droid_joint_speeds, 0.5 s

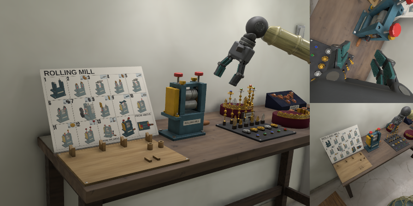R joints 150 95 52 113 94 85 130, 604 -584 229, 42 15 -89, 87 -36 35, 69. Torso joints 543. Base. Camera 369 740 400, 37 -90 -22, -92 -39 4

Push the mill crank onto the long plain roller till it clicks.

done
